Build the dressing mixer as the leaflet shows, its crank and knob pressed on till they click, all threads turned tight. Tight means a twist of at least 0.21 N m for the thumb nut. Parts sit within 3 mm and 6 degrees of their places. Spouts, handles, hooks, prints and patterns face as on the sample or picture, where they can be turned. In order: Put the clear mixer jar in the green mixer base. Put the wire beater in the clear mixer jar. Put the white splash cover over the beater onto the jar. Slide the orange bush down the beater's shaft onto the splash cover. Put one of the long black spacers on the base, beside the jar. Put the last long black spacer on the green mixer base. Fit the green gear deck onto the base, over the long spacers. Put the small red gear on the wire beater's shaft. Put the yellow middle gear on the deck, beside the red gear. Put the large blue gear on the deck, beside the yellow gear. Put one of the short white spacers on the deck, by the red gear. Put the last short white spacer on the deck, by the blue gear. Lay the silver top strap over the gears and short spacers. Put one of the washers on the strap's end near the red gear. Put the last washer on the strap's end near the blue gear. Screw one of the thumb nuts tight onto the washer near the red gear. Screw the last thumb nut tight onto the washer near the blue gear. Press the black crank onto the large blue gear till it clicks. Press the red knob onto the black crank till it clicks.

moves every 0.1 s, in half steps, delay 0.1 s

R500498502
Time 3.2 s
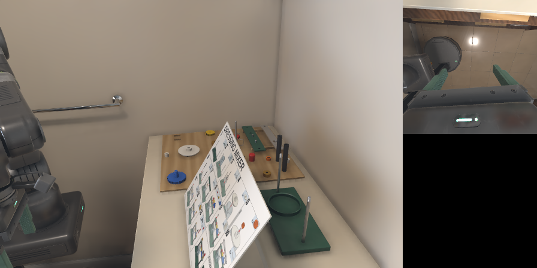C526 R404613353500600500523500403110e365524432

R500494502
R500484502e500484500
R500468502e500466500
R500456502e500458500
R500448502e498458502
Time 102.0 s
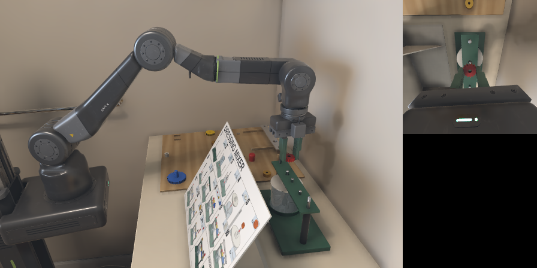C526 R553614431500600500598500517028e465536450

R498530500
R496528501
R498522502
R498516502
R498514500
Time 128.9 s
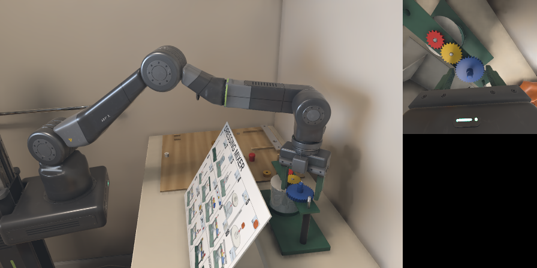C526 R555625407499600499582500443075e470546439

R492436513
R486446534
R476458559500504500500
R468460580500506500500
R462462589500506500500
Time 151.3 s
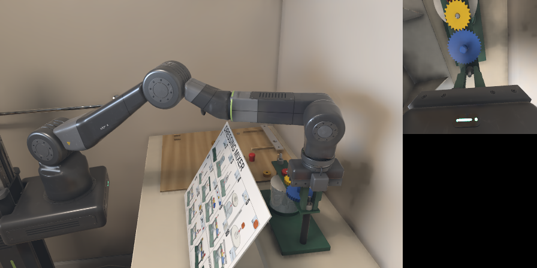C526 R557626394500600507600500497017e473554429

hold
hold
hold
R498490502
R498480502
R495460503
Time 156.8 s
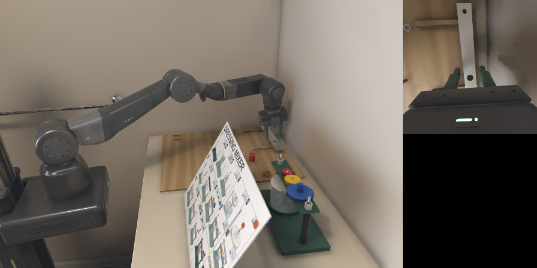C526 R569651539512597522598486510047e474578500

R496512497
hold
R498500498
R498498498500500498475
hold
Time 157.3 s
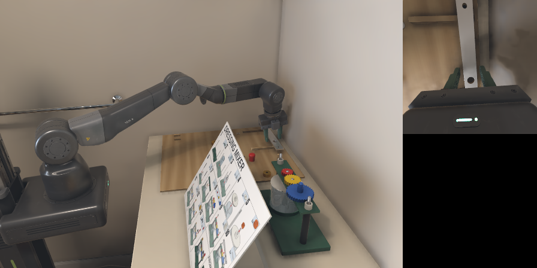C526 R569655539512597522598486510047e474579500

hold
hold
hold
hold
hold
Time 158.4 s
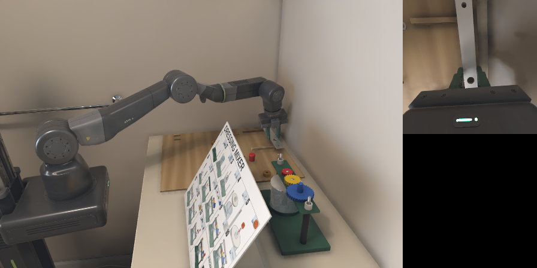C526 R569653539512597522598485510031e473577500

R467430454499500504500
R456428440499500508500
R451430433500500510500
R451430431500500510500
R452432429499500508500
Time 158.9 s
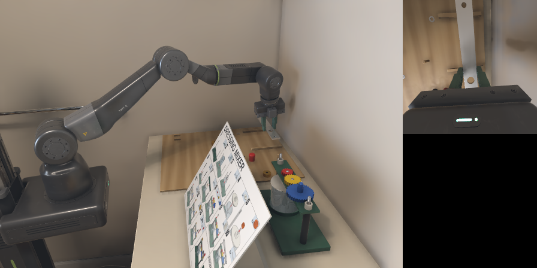C526 R558633524506597522599491510031e466549490

R454434425499500506500
R459440418499500506500
R465448411499500506500
R472456406
R479464401500502502500
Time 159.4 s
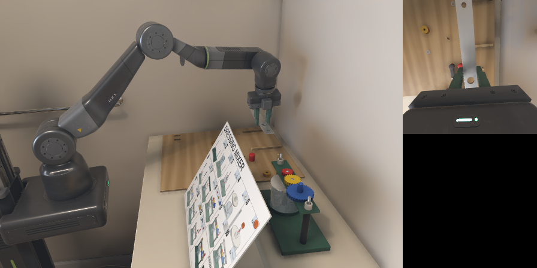C526 R548617502501598521599497510031e457531477

R485474398
R492482397500500498500
R496490396501500496500
R498494394499500496500
R502496395499500496500
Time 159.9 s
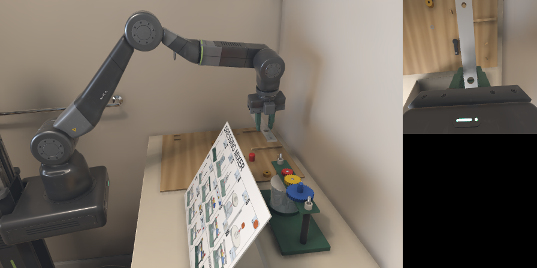C526 R545613476502598522600496509031e455526466

R502498395501500496500
R502498395501500496500
R502498395499500494500
R502498395499500494500
R502498397501500496500
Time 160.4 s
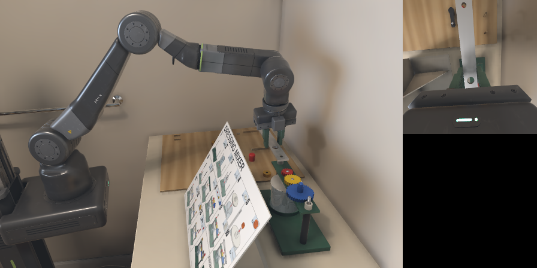C526 R546612446507597521599491509031e455526452

R502496397501502496500
R501496399499502496500
R501498413499500496500
R501502433501500496500
R499506459
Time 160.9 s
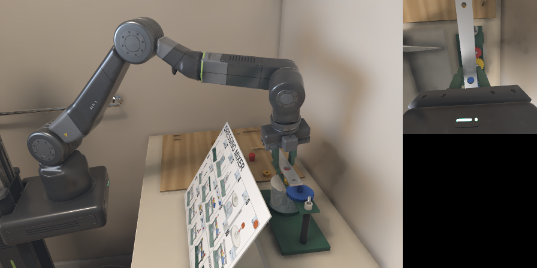C526 R547612419510597522599488509031e457529439

R497512483
R498508498
hold
hold
hold
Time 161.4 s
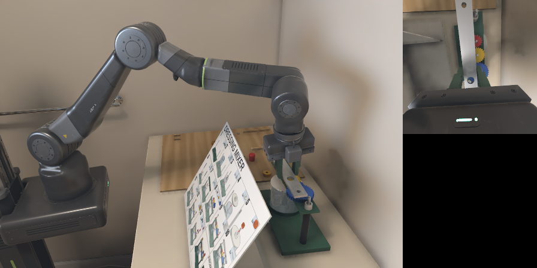C526 R548615413511597522599487508031e458531435

hold
hold
hold
R497498506
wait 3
R504498503
R512498502500500502500
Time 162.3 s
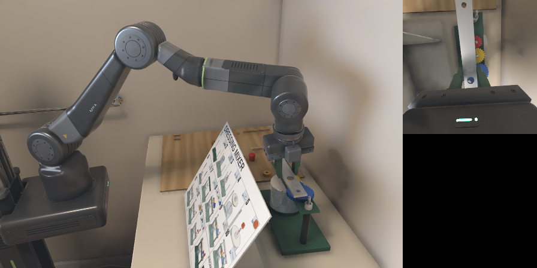C526 R548615413511597522599487508031e458531436

R522498504499500506500
R528500503498500510500
R524504502499500508500
R514506502499500504500
R504508503
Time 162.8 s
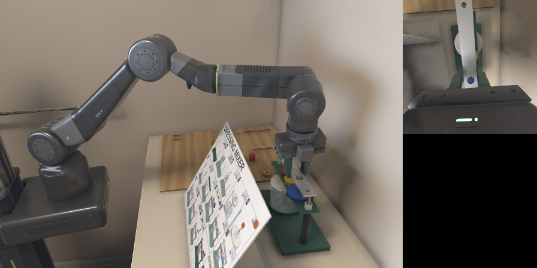C526 R554616413506598521599492508031e465540436

R500512502
R500516502
R498514502
R498512502
R498510502
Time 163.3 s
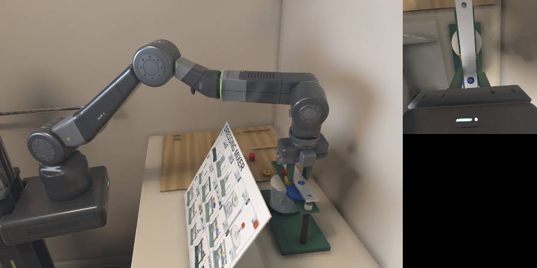C526 R555620414505598521599493508031e467542435

R498508500
R500506500
R498502502
R493500505
R491500507502500500500
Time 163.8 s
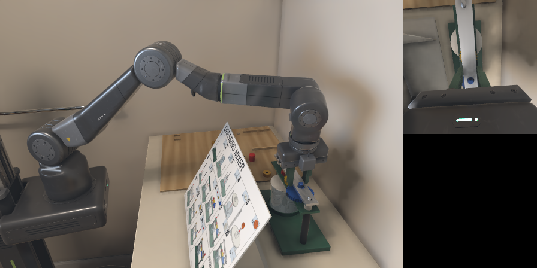C526 R555622414505598520599493508031e467543435

hold
R496500501
R498504500
R500504500
hold
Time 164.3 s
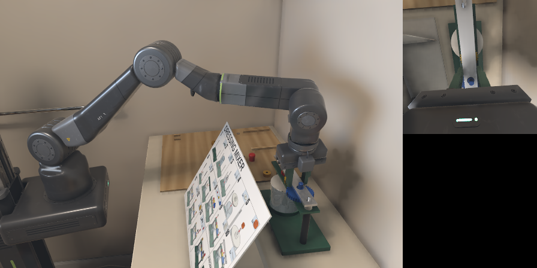C526 R555623414505598521599493508031e468543435

hold
hold
R498498502498500500511
hold
hold
hold
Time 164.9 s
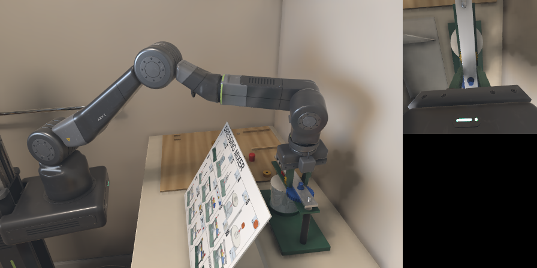C526 R555623414505598521599493508031e468543435

hold
hold
R498492502
R498482502
R495466503
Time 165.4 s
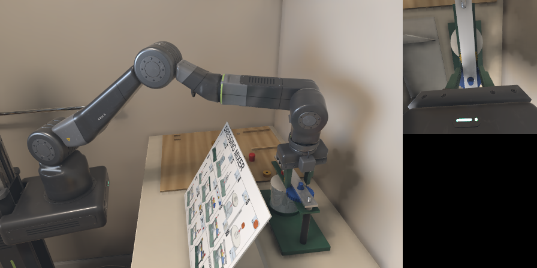C526 R555623414505598521599493508042e468543435

R493450507
R488448520500504500500
R476464543498510502500
R466476567497516504500
R457478584495518503500
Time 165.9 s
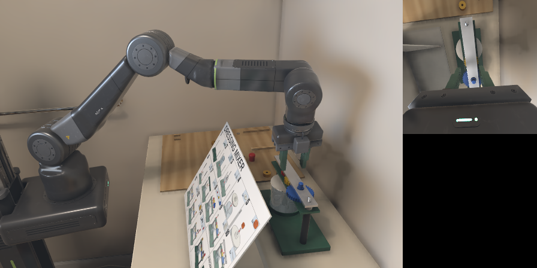C526 R552612420505598520600494503042e463536438

R454478589495520505500
R452478591495522505500
R452482591495522503489
R451484593497520504500
R453492593497522506500
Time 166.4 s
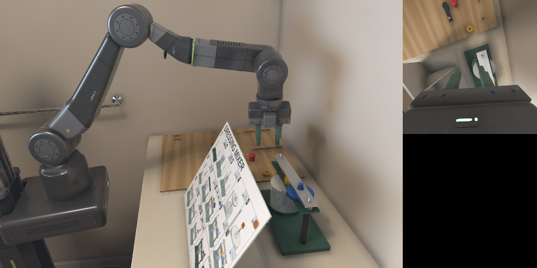C526 R539607445505599514599497483042e451521452

R454500591495522505500
R452510591495522503500
R452518591495522503500
R454526589497522504500
R457534586497522504500
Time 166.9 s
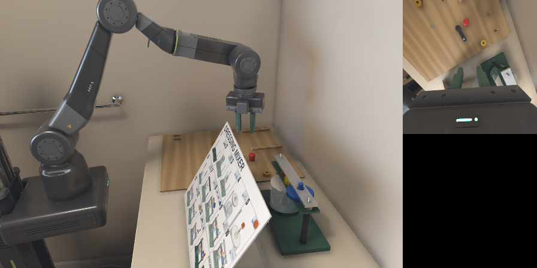C526 R527610470504600509593500463031e440514464

R457540582495522503500
R458548580495522503500
R458554578497520504500
R460556576498520502500
R460556576498520502500
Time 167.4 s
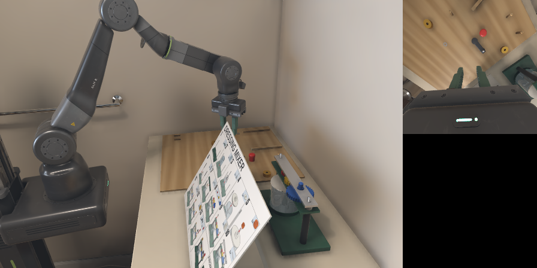C526 R515625495502600504582500443031e437514478

R458556576497520504500
R461558572495520503500
R464564569496520501500
R470568556498516502500
R479570537500510502500
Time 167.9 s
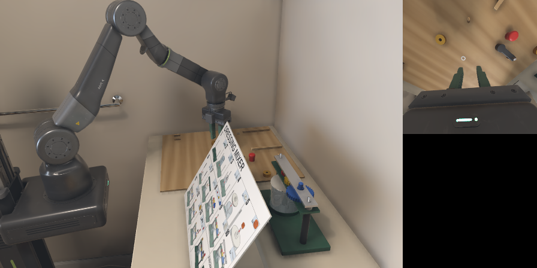C526 R505642514500600500570500429031e440521492

R489560518
R493540505502502500500
R496520499
R498508498
hold
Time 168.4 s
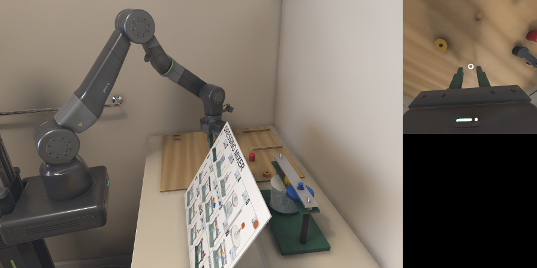C526 R503653517500600500568500427031e443526496

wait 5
R499498496
hold
R501498496
hold
hold
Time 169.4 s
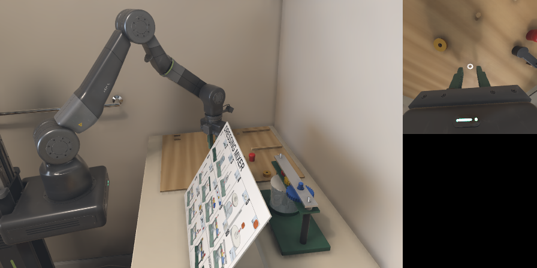C526 R504652517500600500568500427031e443526496

R498504498
R498510498498500500500
R498520498
R498524500
R498520498
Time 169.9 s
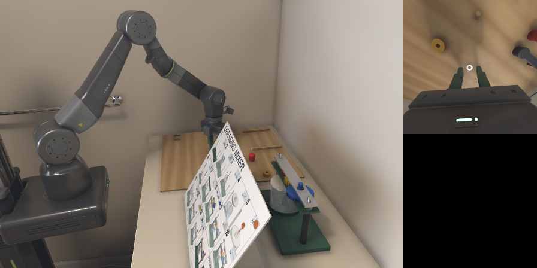C526 R504656517500600499568500427031e445529498

R498512498
R498506498
hold
R498502500500500500480
hold
hold
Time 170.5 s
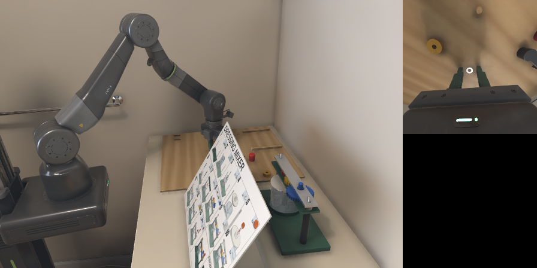C526 R504658517500600500569500427031e446530498

hold
hold
hold
R498500498498500500495
R498490498
R498476498
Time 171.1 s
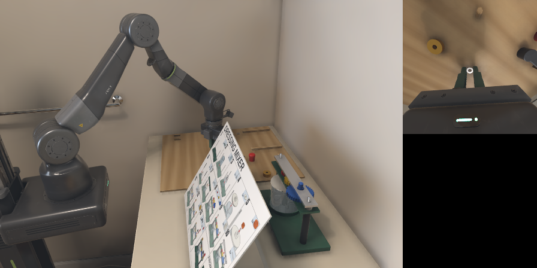C526 R504658517500600499569499427015e446530498

R501450494
R504430489
R512418476
R523414461
R536424445
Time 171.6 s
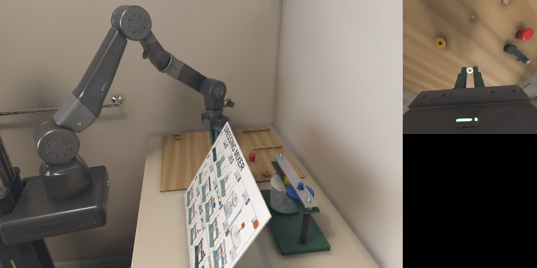C526 R505644514500600499569499427015e440522493

R546438433
R552452424
R553460420
R553464418
R553466418
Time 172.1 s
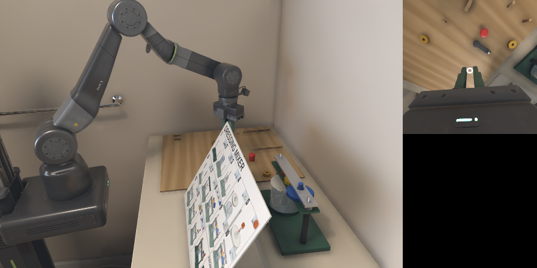C526 R518628496500600499569499427015e442518481

R553466420502500498500
R553464420
R553464420500500500500
R555464420
R555466420
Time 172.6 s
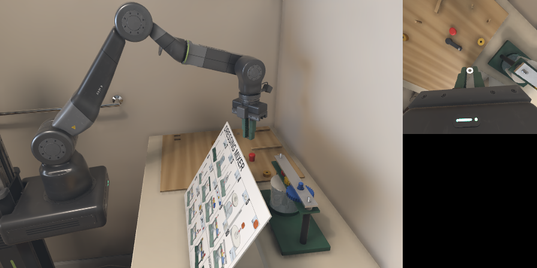C526 R533618473500600500569500427015e449521470

R553464420
R550466423
R547470429
R536488443
R525506460
